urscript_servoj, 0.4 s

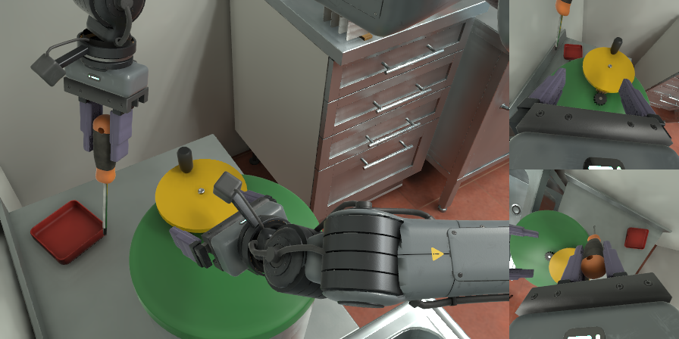R joints 97 19 -90 109 -84 -10 -28, 468 -16 424, 29 10 -95, 46 -89 4, 33. L joints 34 63 -48 116 -51 19 -136, 401 128 351, 1 -86 -52, -100 -2 0, 94. Torso joints 474. Base. Camera 619 501 920, -42 -53 -74, -78 62 0
servoj([1.6923, 0.3375, -1.5703, 1.9075, -1.4667, -0.1721, -0.4897]) # right
rq_move(166) # right
servoj([0.5976, 1.0943, -0.8383, 2.0268, -0.8828, 0.3378, -2.3796]) # left
rq_move(0) # left
set_torso([0.474])
set_base([0.000, 0.000, 0.0000])

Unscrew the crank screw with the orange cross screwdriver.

servoj([1.9195, 0.1957, -1.6789, 1.9148, -1.4347, 0.1452, -0.0719]) # right
rq_move(254) # right
servoj([0.5981, 1.0947, -0.8379, 2.0278, -0.8834, 0.3375, -2.3781]) # left
